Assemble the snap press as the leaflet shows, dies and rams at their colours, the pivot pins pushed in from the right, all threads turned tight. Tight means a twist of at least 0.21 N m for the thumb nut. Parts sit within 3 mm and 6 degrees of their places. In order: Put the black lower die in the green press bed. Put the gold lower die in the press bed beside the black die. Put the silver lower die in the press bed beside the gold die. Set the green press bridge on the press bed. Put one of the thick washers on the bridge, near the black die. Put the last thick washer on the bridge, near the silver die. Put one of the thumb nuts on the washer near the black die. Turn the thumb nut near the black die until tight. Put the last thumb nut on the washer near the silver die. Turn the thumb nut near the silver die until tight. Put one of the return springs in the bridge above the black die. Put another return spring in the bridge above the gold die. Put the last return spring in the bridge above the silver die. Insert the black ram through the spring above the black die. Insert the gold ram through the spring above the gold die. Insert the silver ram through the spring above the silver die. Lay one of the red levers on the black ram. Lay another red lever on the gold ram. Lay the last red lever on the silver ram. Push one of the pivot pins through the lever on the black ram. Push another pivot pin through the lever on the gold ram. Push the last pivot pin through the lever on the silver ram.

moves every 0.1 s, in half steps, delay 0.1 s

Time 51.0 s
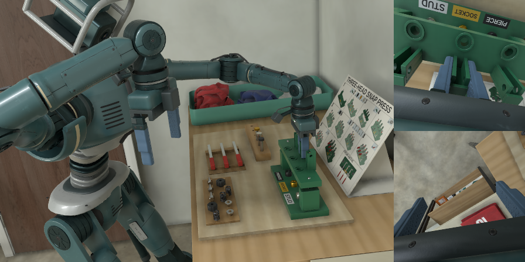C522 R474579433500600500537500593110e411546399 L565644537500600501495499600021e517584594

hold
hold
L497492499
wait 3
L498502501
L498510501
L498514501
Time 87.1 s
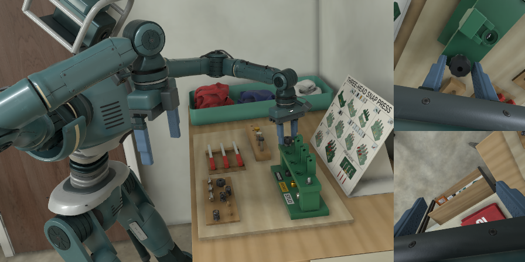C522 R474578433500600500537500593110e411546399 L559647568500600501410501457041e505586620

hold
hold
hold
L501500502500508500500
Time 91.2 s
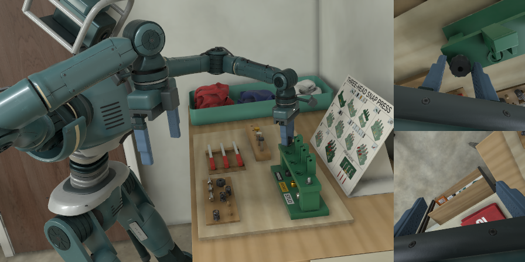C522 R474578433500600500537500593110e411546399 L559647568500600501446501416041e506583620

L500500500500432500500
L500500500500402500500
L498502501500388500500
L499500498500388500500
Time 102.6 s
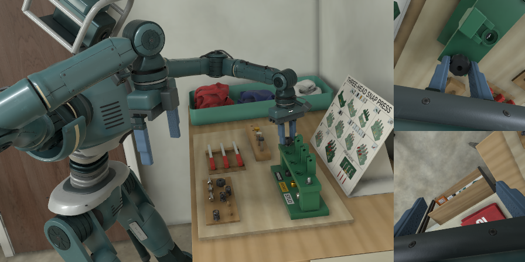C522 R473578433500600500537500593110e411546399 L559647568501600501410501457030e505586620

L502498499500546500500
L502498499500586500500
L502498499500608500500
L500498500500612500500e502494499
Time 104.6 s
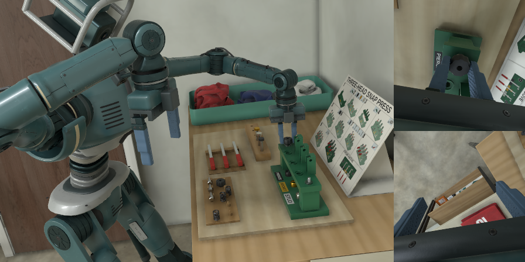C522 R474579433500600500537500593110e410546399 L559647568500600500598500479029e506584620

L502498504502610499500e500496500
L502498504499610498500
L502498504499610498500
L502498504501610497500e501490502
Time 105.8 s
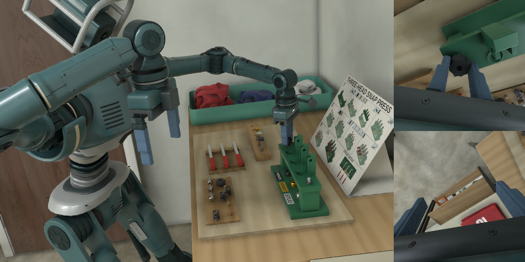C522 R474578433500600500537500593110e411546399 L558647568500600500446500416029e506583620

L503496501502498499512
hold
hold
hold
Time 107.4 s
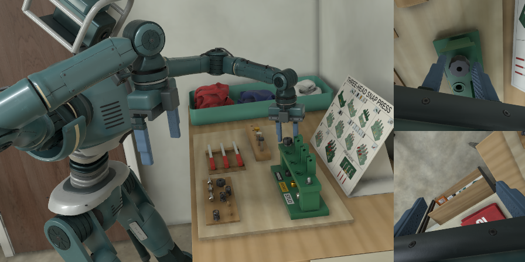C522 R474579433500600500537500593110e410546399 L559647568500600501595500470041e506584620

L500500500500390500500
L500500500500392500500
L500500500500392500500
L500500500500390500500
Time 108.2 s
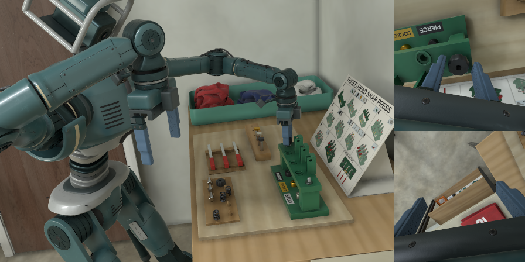C522 R474578433500600500537500593110e411546399 L559647568500600501527499596041e505584620

L499500498500396500500e500500500
L500500500500434500500
hold
hold
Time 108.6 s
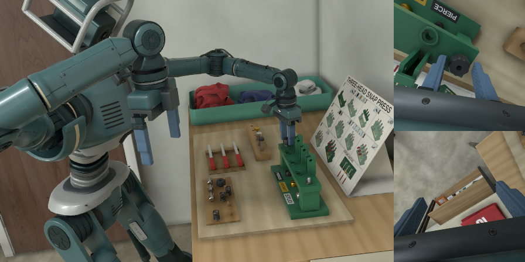C522 R474578433500600500537500593110e411546399 L559647568500600501468499595041e505585620

L500500500500500500460
hold
hold
hold
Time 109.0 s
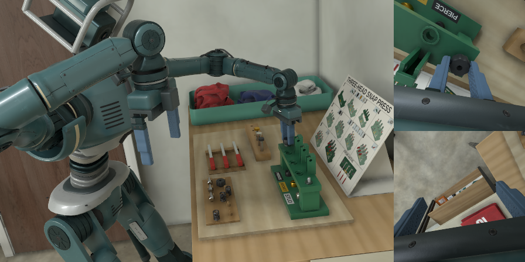C522 R474578433500600500537500593110e410546399 L559647568501600501468499595029e505585620

L499500503500508500500
L498500501500544500500
L498500501500584500500
L498500501500606500500e502494499
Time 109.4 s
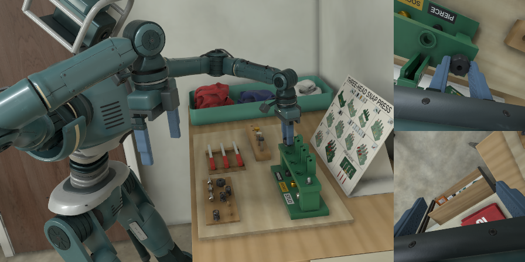C522 R474579433500600500537500593110e410546399 L559647568500600501488499599029e505585620

L499500503500612500500
L499498503500610500500
L499498503500608500500
L499498503500610500500
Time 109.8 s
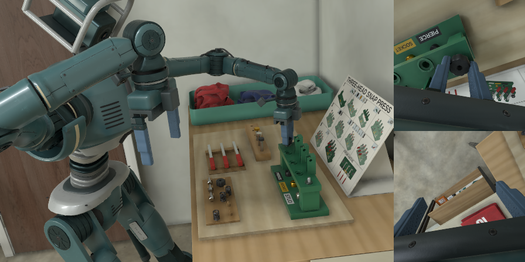C522 R474579433500600500537500593110e410546399 L559647568500600501563499578029e506584620

L499498503500610500500e499494503
L499498503500610500500
L499498503500610500500
L500498504500610500500
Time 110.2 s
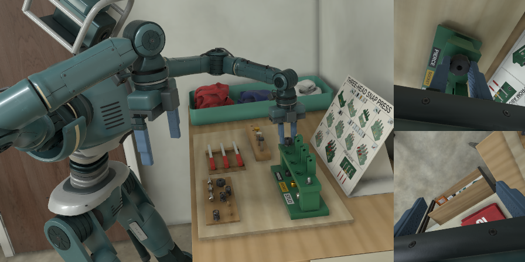C522 R474579433500600500537500593110e411546399 L559647568500600501600500509029e506584620

L502498504500610500500e502492499
L502498504499610498500
L502498504499604498500
L502498504500568500500
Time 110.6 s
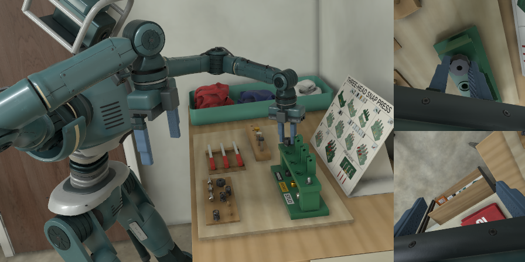C522 R474578433500600500537500593110e411546399 L559647568500600500571500429029e506583620

hold
hold
L501498502501504497500
hold
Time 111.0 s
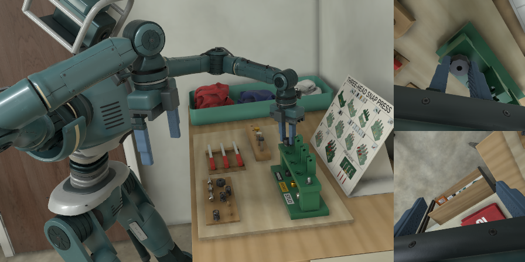C522 R474578433500600500537500593110e411546399 L559647568500600501563501422029e506583620

hold
L501498502500504500513
hold
hold
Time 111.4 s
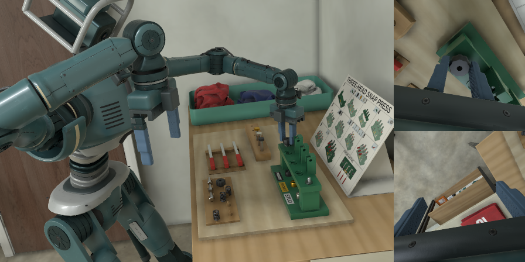C522 R474578433500600500537500593110e411546399 L559647568500600501562501422037e506583620

hold
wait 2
L500488500
L498474501
L492452497500496500500
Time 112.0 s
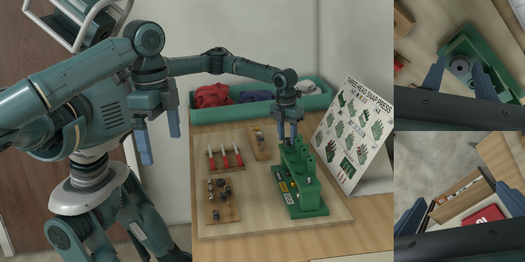C522 R474578433500600500537500593110e411546399 L559646568500600501561501421042e506583620

L480440494500490500500
L465458490500468500500
L448488486500444500500e487490519
L433512482501432502500
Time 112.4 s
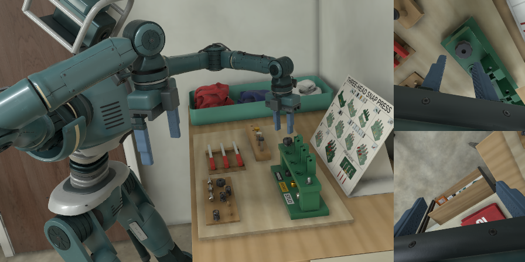C522 R474578433500600500537500593110e411546399 L554636567501600501570500428042e504580623

L423522480501426502500
L419526477500424500500
L419526477500424500500
L420526479499426503500
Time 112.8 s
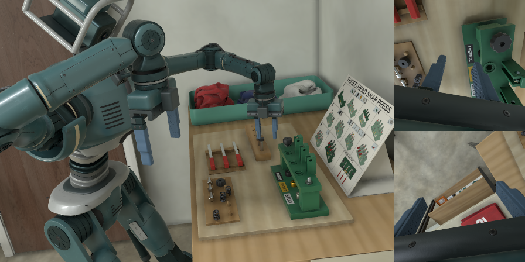C522 R474578433500600500537500593110e411546399 L537640562501600501598499480042e500581627

L420526479499424503500
L419526477500424500500
L419526477500424500500e499510498
L420526479501424502500e503508497
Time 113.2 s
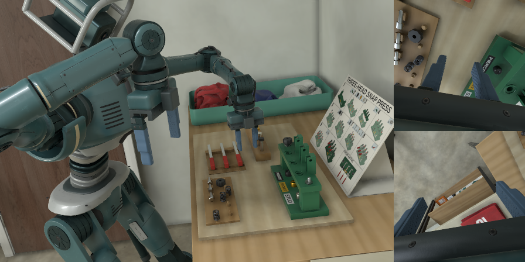C522 R474578433500600500537500593110e411546399 L522645558501600501596499528042e499583629

L422526478499426503500
L430528481498432501500
L445530485500440500500
L459536488501458502500
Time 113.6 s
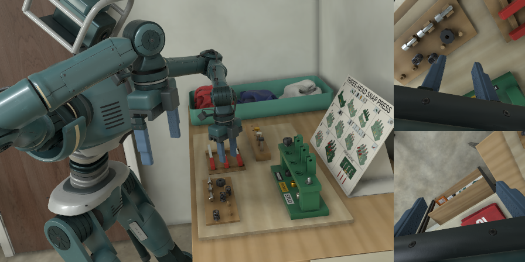C522 R474578433500600500537500593110e411546399 L504652553501600500564499576042e500588627

L473538493501478502500
L485536496500490500500
L493530499
L498518501
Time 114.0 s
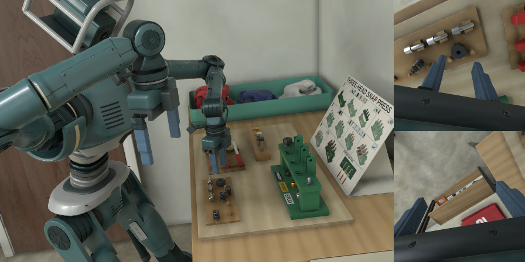C522 R474578433500600500537500593110e411546399 L499659551501600501552499586042e500592625

L500506500
hold
hold
L500508500
L500518500500502500500
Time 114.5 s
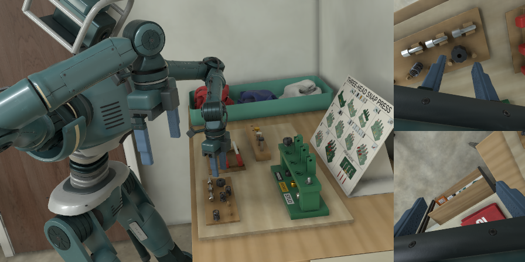C522 R474578433500600500537500593110e411546399 L499661552500600501552499586042e500592625

L500528500
L500534500500502500500
L500530500
L500522500
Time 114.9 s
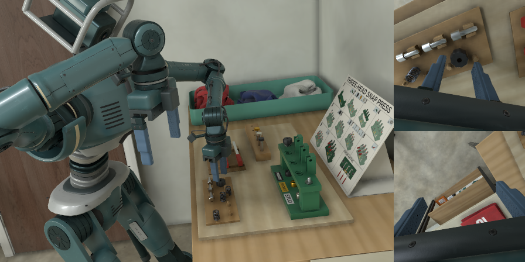C522 R474578433500600500537500593110e411546399 L499667552500600501553499585042e500595624

hold
L500504500
hold
L500500500500500500460
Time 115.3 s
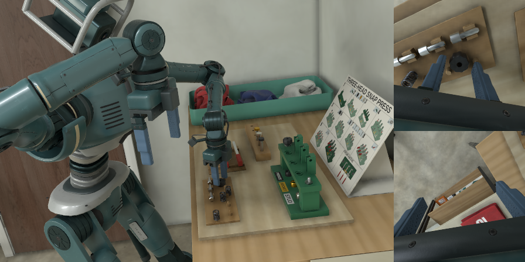C522 R474578433500600500537500593110e411546399 L499669552501600501553499585042e500595624

L500498500500500500460
L500498500500500500464
L500500500
hold
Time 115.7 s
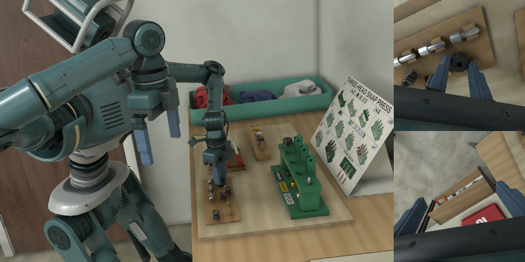C522 R474578433500600500537500593110e411546399 L499669552501600501553499585029e500595624

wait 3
L500488500
L502474499
L510456493500494500500
L519444485500482500500
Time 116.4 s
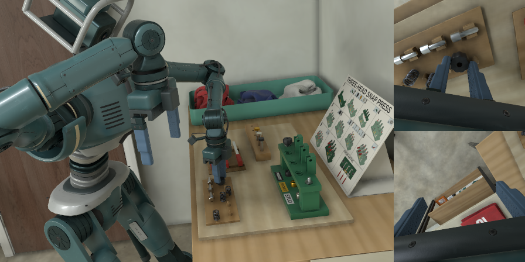C522 R474578433500600500537500593110e411546399 L499666551501600501553499585029e500594624

L538446472500462500500e522482477
L553456458500442500500
L567464450500430500500
L572466445500424500500
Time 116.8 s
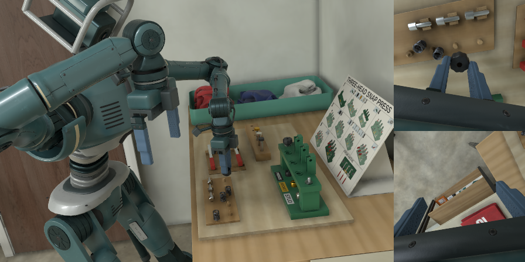C522 R474578433500600500537500593110e411546399 L506656546501600501529499596029e504591620

L572466445500424500500
L572466445500424500500
L573468447499426498500e528492441
L574466445499426498500
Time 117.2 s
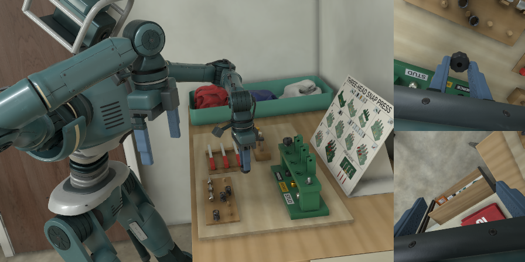C522 R474578433500600500537500593110e411546399 L524648533500600501467499594029e512591605

L572466445499426498500
L572466445499426498500
L575466446499426498500
L573468447500426500500
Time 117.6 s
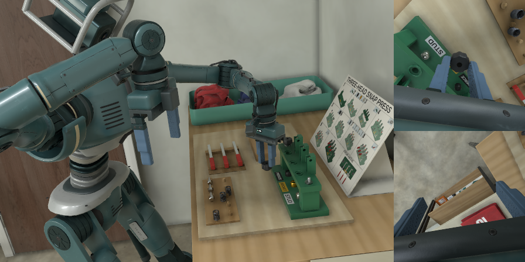C522 R474578433500600500537500593110e411546399 L537641523500600501427500568029e516590594

L573468447500426500500
L570468446501426497500e509474419
L562476452501434497500e504474426
L552486461499442498500
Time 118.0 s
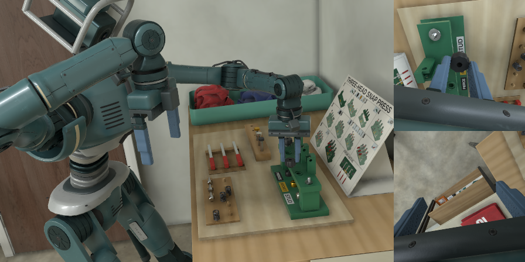C522 R474578433500600500537500593110e411546399 L554634510500600501401500513029e519585573

L539506474499460498500
L527520483499476498500
L516528491501490497500
L506526495
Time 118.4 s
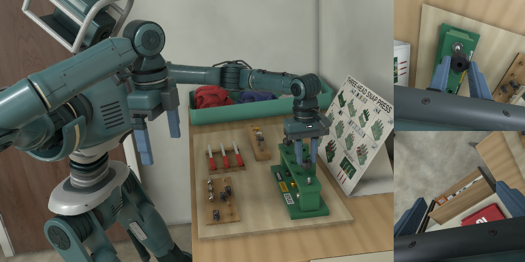C522 R474578433500600500537500593110e411546399 L561635505500600501401500488029e518585566

L501516497500500500500
L500506500
hold
hold
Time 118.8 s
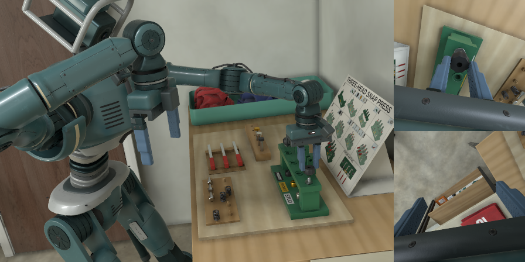C522 R474578433500600500537500593110e411546399 L562638504500600501401500487029e518586564

L500506500
L499514503
L499518503
L501516502
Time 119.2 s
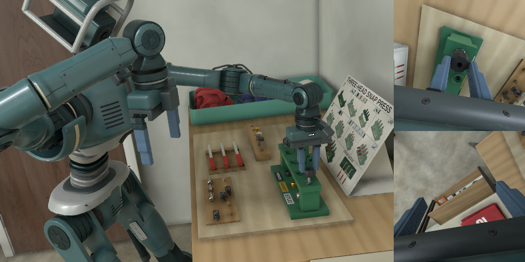C522 R474578433500600500537500593110e410546399 L562640505500600501401500487029e518587565

L500516500
L500516500
L500510500
hold
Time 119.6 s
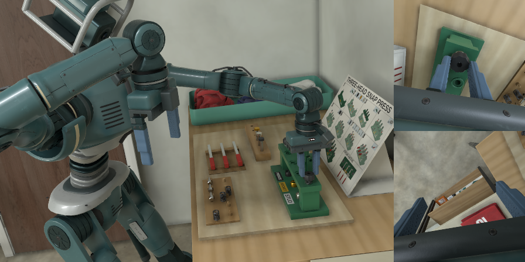C522 R474578433500600500537500593110e410546399 L562643505500600501401500487029e517589565

hold
L500502500500500500512
hold
L500502500
hold
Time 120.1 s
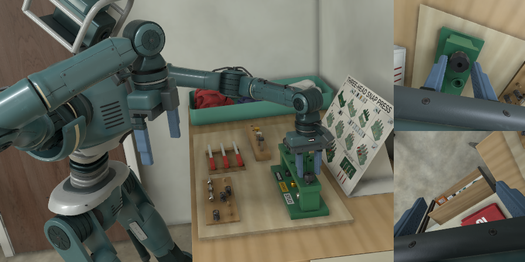C522 R474578433500600500537500593110e411546399 L562644505500600501401500487041e517589565

L500504500
L500510500
L500514500
L500516500
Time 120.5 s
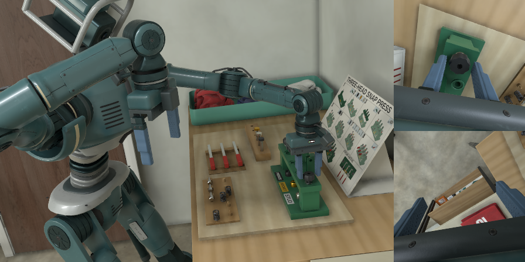C522 R474578433500600500537500593110e410546399 L562646505500600501401500487041e517590565

L500512500
hold
hold
L500500500500500500460
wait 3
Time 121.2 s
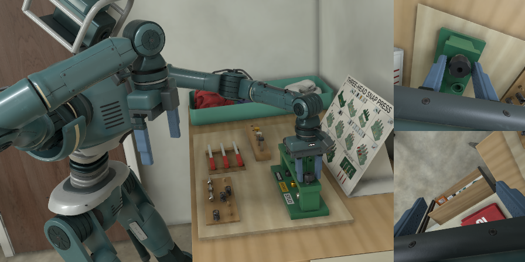C522 R474578433500600500537500593110e411546399 L562647505500600501401500487041e517591564

hold
hold
hold
hold
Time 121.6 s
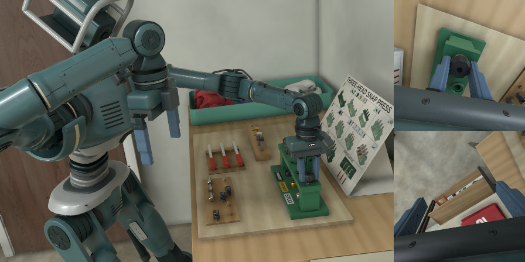C522 R474578433500600500537500593110e411546399 L562647505500600501401500487029e517591564

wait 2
L502500499500544500500
L502500499500588500500e502490499
L500500500499606498500
L500500500499606498500
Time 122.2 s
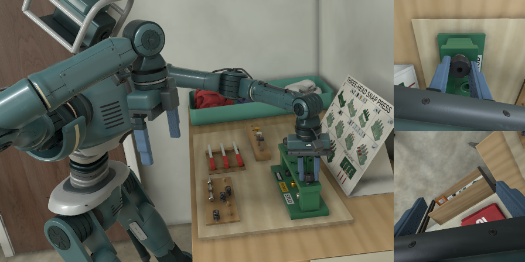C522 R473579433500600500537500593110e411546399 L562647505500600501404500528029e517590564

L500500500500606500500
L500500500500608500500
L500500500499610498500e503490503
L498500501499610498500
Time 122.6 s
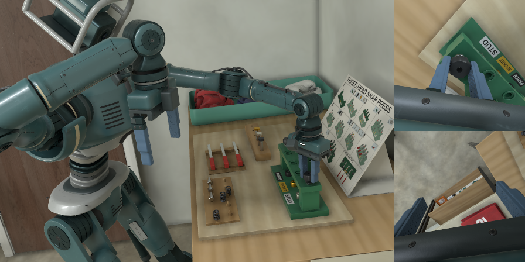C522 R474578433500600500537500593110e411546399 L562647505500600501452499588029e517589564

L498500501500608500500
L498500501500608500500
L498500501500606500500
L499500503500606500500e501492506
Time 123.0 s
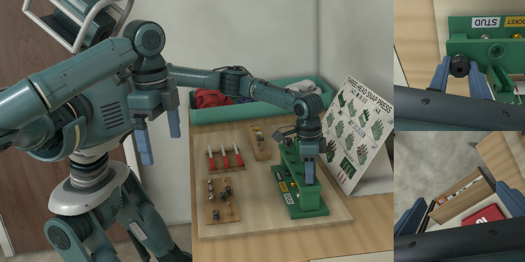C522 R474579433500600500537500593110e411546399 L562647504500600501538499592029e517588564

L499498503500608500500
L499498503500608500500
L499498503500608500500
L499498503500608500500
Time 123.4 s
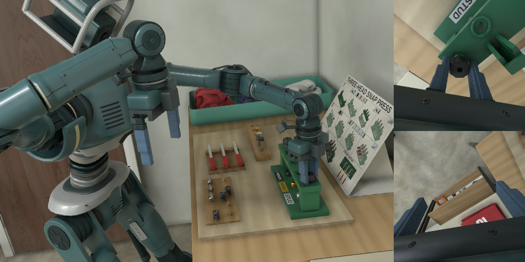C522 R474579433500600500537500593110e411546399 L562647504501600501589499546029e517587564

L500498504500608500500e502494504
L500498504500608500500
L500498504500608500500
L502498504500608500500e500496504
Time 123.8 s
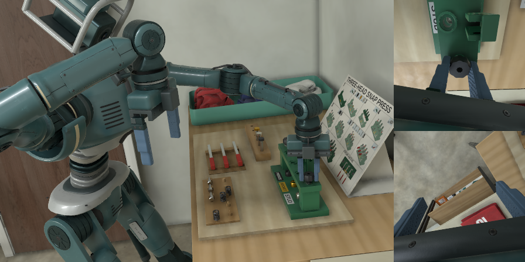C522 R474578433500600500537500593110e410546399 L562647504501600501595500469029e518586564

L502498504500606500500
L502498504500608500500
L502498504500608500500e502492504
L503498503500608500500
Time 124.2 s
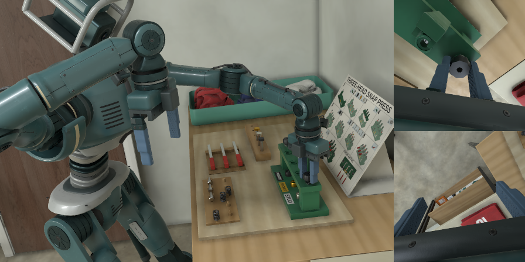C522 R474579433500600500537500593110e410546399 L562647504500600501544501410029e518586565

L503498503500606500500
L503498503500606500500
L503498501500610500500e500494500
L503498501500602500500
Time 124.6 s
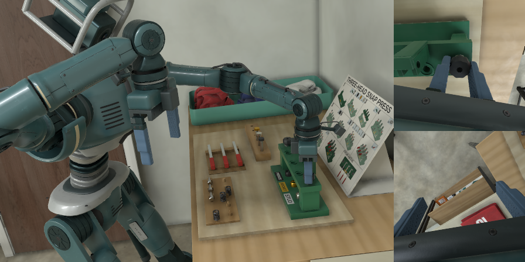C522 R474578433500600500537500593110e411546399 L562647505500600501458501409029e518585565

L503498501500564500500
hold
L503498501500504500500
hold
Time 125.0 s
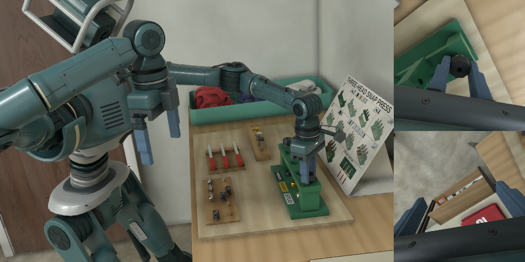C522 R474578433500600500537500593110e411546399 L562647505500600501434501425029e518585565

hold
L503498501500498500512
hold
hold
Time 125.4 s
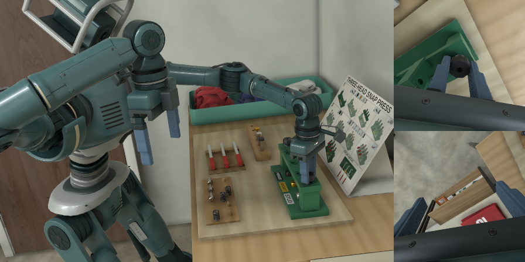C522 R474578433500600500537500593110e411546399 L562647505501600501434501425037e518585565

hold
L499500498500492500500
L499500498500454500500
L500500500500414500500
